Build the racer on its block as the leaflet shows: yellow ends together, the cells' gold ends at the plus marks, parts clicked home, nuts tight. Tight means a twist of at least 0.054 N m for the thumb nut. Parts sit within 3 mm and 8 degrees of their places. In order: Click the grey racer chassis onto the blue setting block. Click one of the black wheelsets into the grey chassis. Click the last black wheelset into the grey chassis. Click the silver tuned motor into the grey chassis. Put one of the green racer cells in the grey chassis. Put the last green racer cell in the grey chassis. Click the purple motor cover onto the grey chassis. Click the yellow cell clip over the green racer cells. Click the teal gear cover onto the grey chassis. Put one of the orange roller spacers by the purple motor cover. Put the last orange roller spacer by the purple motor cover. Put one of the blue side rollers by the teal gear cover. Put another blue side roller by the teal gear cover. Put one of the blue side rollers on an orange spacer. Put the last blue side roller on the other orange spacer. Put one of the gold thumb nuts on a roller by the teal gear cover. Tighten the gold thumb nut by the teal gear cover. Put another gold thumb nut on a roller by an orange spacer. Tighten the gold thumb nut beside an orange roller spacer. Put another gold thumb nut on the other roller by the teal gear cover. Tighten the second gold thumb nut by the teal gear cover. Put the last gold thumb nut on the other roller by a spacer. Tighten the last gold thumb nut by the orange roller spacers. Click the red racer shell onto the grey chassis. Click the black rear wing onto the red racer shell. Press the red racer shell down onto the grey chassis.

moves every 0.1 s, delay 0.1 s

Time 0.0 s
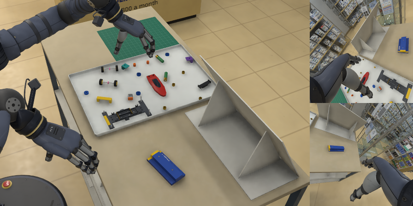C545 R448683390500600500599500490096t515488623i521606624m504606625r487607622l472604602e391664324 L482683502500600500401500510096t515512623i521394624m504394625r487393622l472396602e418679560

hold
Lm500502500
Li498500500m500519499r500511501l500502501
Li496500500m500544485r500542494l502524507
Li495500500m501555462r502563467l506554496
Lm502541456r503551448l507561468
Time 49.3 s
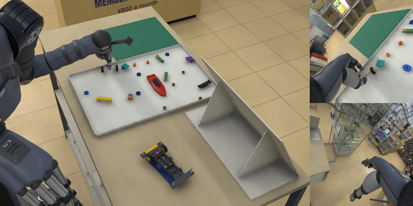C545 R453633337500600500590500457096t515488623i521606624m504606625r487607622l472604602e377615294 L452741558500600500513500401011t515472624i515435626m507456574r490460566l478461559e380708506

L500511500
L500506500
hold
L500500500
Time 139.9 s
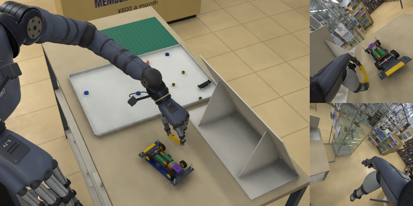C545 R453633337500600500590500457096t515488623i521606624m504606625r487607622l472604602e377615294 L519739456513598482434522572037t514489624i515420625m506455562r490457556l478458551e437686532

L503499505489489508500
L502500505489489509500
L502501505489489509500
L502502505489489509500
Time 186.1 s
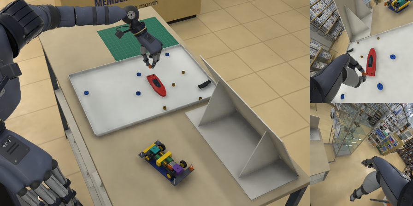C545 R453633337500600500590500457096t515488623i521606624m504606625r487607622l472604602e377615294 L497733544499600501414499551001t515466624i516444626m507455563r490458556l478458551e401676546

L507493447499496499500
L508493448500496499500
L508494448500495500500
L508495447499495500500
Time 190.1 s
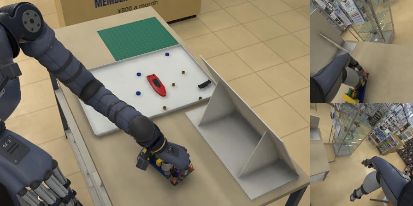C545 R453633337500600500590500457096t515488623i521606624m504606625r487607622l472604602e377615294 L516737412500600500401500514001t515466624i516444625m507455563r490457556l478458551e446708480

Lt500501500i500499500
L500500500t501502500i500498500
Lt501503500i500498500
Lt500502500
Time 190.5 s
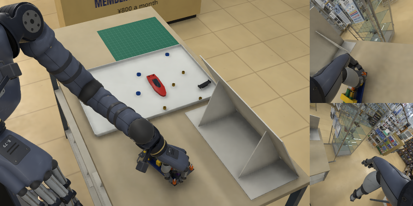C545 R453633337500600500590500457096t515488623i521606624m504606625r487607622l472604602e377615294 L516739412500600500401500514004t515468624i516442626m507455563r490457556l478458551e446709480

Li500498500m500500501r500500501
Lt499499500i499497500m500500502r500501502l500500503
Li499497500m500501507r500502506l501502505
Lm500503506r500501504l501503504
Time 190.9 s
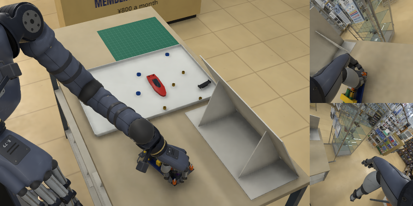C545 R453633337500600500590500457096t515488623i521606624m504606625r487607622l472604602e377615294 L516739412500600500401500514006t515469624i516440625m507455564r490458557l478458553e446709480

Lm500501507r500503504l501502504
Lm499499504r500502503l500500503
Lm499499504r500501503l500500503
L500498501r500500502
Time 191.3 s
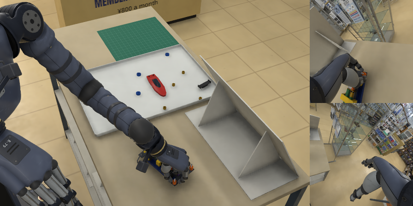C545 R453633337500600500590500457096t515488623i521606624m504606625r487607622l472604602e377615294 L516739412500600500401500514006t515468624i515438626m506456572r490461563l479460558e446709480

L500491501r500500502
L500483500m500500501r500499502l500500501
L500479500
L500480500
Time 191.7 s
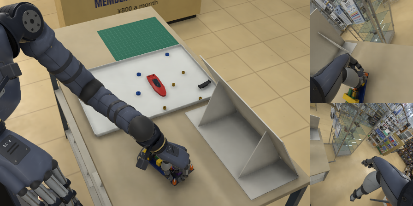C545 R453633337500600500590500457096t515488623i521606624m504606625r487607622l472604602e377615294 L516734412500600500401500514006t515468624i515438626m506456574r490460565l479461559e447708480

L500487500
hold
hold
hold
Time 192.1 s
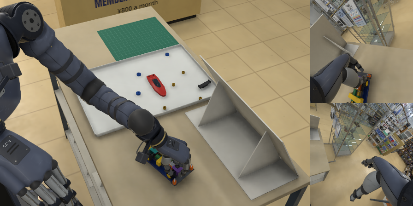C545 R453633337500600500590500457096t515488623i521606624m504606625r487607622l472604602e377615294 L516730412500600500401500514006t515468624i515438626m506456574r490460566l478461560e448707479

Lt500501501i500498501
Lt500510502i499487502
Lt500526503i499472502
Lt500537500i500463498
Lt501534497i501470496
hold
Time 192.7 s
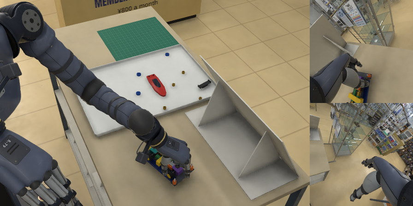C545 R453633337500600500590500457096t515488623i521606624m504606625r487607622l472604602e377615294 L516730412500600500401500514043t515492627i514411628m506456574r490460566l478461560e448707479

hold
Lt500503499i500498499
hold
L498500505t499487501i499507501
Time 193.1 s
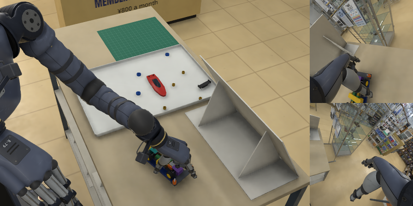C545 R453633337500600500590500457096t515488623i521606624m504606625r487607622l472604602e377615294 L516730412500600500401500514071t516512623i515395624m506456574r490460566l478461560e448707479

L496500514t500484500i500515501
L492500527t500485497i500517496
L488501540500499500500t500489491i500514490
L486502548t501488484i501513483
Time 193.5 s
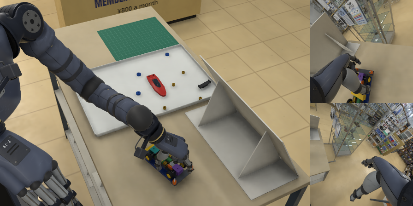C545 R453633336500600500590500457096t515488623i521606624m504606625r487607622l472604602e377615294 L514730420500600500401500514046t515495622i515413622m506456574r490460566l478461560e444708489

L485502552t501490486i501510487e480495549
L485502552500499500500t500488491i501510493e478491551
L485503552t499495499i499499501
L484504552t500496499i501503499m500500498r500500499l500500499
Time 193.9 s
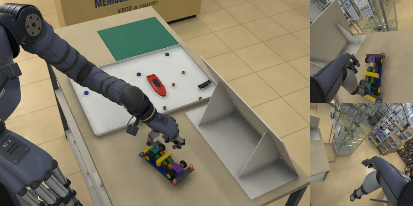C545 R453633337500600500591500457096t515488623i521606624m504606625r487607622l472604602e377615294 L508731443500600499401501513025t516481607i516426608m506456574r490460566l478461560e434705510

L484504552t501498499i501505499m500501500r499500500l501500500
L485505552501499501500t501497499i501506499
L485506552m500500501r500500501
L485506552500499500500t500498500
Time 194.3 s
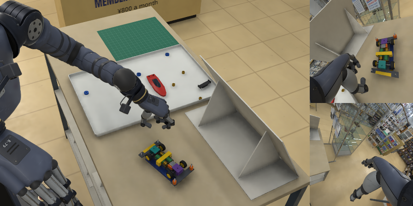C545 R453633337500600500591500457096t515488623i521606624m504606625r487607622l472604602e377615294 L501733465500600500401500512019t517478606i517430608m506457574r490460566l479461560e420695529

L484506552t500499500
L484506552500499500500t500499499i500503499m500500499r500500499l500500499
L485507552t500499500i500501500m501500500r500500499l500501500
L485508552501499500500r499500500
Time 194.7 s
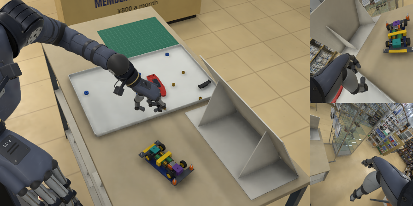C545 R453633337500600500591500457096t515488623i521606624m504606625r487607622l472604602e377615294 L494735488500600499401500511017t517476606i517432607m506456574r490460566l479461559e404683541

L484509552i500499500m500500501r500500501
L485509551i500499500
L486508549500499500500e469490500
L488507543e472503492
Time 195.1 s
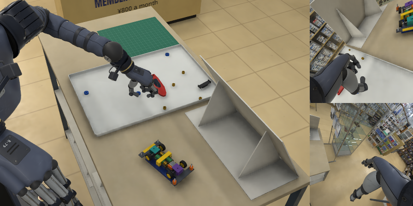C545 R453633337500600500590500457096t515488623i521606624m504606625r487607622l472604602e377615294 L488739510500600500401500510016t517475606i517431607m506457574r490460566l479461560e390675544

L490506532e479507490
L494504519e488505493
L497502508
hold
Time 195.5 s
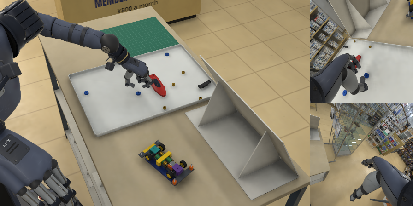C545 R453633337500600500591500457096t515488623i521606624m504606625r487607622l472604602e377615294 L484741522500600500400500510016t517475606i517431608m506457575r490460566l479461560e383677542

hold
L500500499500499500500
hold
L500500500
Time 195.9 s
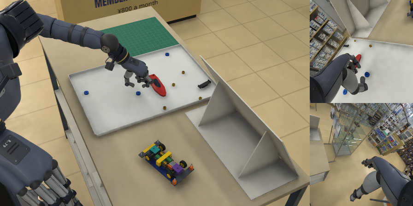C545 R453633337500600500590500457096t515488623i521606624m504606625r487607622l472604602e377615294 L484741522500600500400500509016t517475606i517431608m506457575r490460566l479461560e383677541

L500504500e500505497
L500511500e499514491
L500515499e499517488
L500515499e500513491
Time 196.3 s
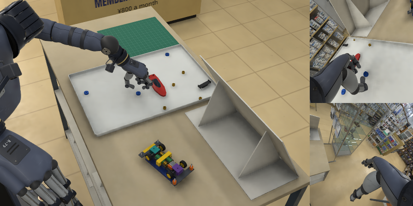C545 R453633337500600500590500457096t515488623i521606624m504606625r487607622l472604602e377615294 L484745522500600500400500509016t517475606i517431608m506457575r490460566l479461560e383682538

L500514500
L500514500
L500509500
L500504500
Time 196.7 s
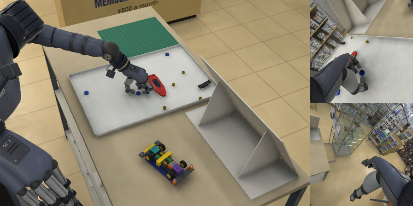C545 R453633337500600500590500457096t515488623i521606624m504606625r487607622l472604602e377615294 L484750522500600500400500509016t517475606i517431607m506457575r490460566l479461560e383684537

hold
Lt501496500i500504501
Lt501495500
Li501505500
Li500505500
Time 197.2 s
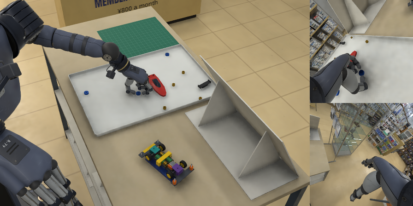C545 R453633337500600500590500457096t515488623i521606624m504606625r487607622l472604602e377615294 L484750522501600500400501509011t518472606i517434608m506457574r490460566l479461560e383685537

Li501505500
Lt500499500i500504500
Lt500497500i501504500
Lt500500499i500501499m500500499r500500499l500499499
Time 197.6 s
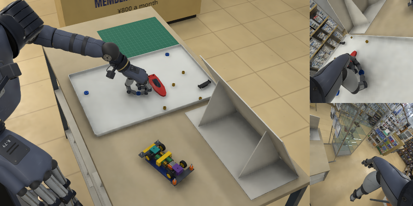C545 R453633337500600500590500457096t515488623i521606624m504606625r487607622l472604602e377615294 L484750522500600500400500509007t518470606i518439607m506457574r490460566l479461560e383685537

Lt500498499i500502499m500500497r500500497l500500498
Ll501500497
Lm500500497r500500497l501500497
Lt500498499i500503499m500500497r500500497
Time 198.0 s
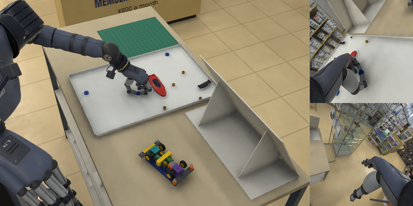C545 R453633337500600500590500457096t515488623i521606624m504606625r487607622l472604602e377615294 L484750522500600500400500509006t518469606i518439607m506457572r490460564l479461557e383684537

L500501500m500500497r500500497l500499498
Lt500498499i501504499m500500497r500500497l500499498
Lm500500497l500499498
L500500500m500500497r500499498l500499498
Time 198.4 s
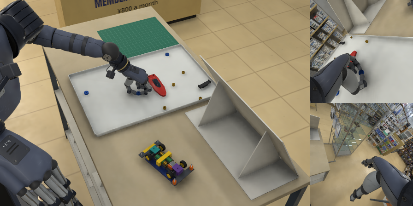C545 R453633337500600500590500457096t515488623i521606624m504606625r487607622l472604602e377615294 L484750522500600500400500509006t518468606i518439607m506456568r490460560l479460554e383684537

L500497500
L500491500m500499498l500499499
L501482499r499499499
L502476494
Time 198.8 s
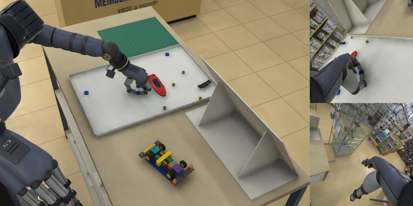C545 R453633337500600500590500457096t515488623i521606624m504606625r487607622l472604602e377615294 L484748522500600500400500509006t518468606i518439608m506456565r490459559l478459553e383683537

L506476479500501500500
L510479464
L513482455
L514485452500501501500
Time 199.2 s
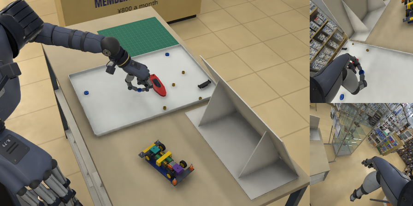C545 R453633337500600500590500457096t515488623i521606624m504606625r487607622l472604602e377615294 L487738511500600500400500510006t518468606i518439608m506455565r490459558l478459553e388687536

L515488451
L515491450500502500500
L514494450
L514496450
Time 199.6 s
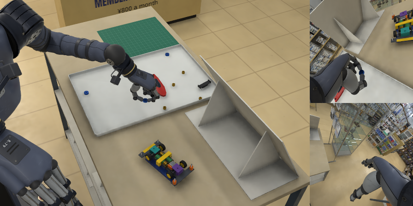C545 R453633337500600500590500457096t515488623i521606624m504606625r487607622l472604602e377615294 L493733490500600500401500512006t518468606i518439608m506455565r490459558l478459553e402695531

L515498449500501500500
L515500449500502500500
L514501451
L512502455499501500500
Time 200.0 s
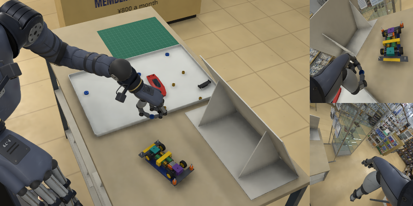C545 R453633337500600500590500457096t515488623i521606624m504606625r487607622l472604602e377615294 L500733468500600501401500513006t518468606i518439608m506455565r490459558l478459553e417704520

L510502464
L507502475
L503501487
L501500496
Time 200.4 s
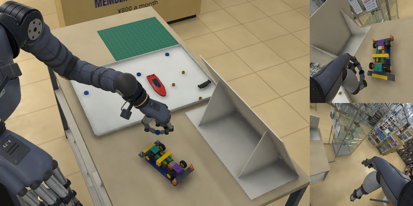C545 R453633337500600500590500457096t515488623i521606624m504606625r487607622l472604602e377615294 L504734454500600500401500514006t518468606i518439608m506455565r490459558l478459553e423708511

hold
hold
L499507500
L499514500
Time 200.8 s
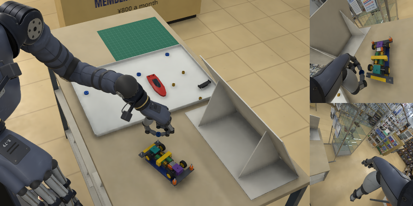C545 R453633337500600500591500457096t515488623i521606624m504606625r487607622l472604602e377615294 L504734453500600500401500514006t518468606i518439608m506455565r490459558l478459553e423708511

L499515500
L500511501
L500508501
L500506500
